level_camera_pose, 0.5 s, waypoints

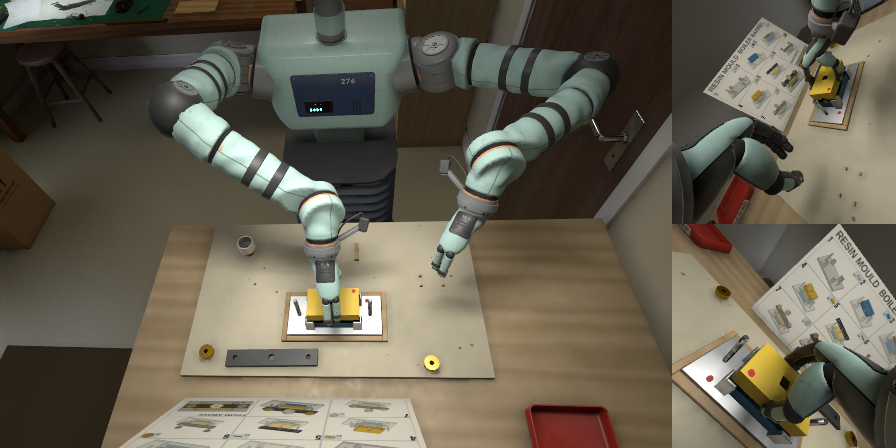R -53 727 341, 1 100 0, -1 0 -100, 49, tips 12 10 105, 20 72 105, 5 72 105. L 158 652 384, 0 100 0, 52 0 85, 26, tips 12 -20 104, 20 -58 105, 6 -58 106. Base. Camera 1683, -5 81 59, 100 7 0
R487682335501600500499500400049t500500500i500500500m500500500 L539663346500600500552500585026t500500500i500500500m500500500 B500500500

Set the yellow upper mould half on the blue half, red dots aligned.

R487685335501600500499500400035t504541485i498476496m500478494
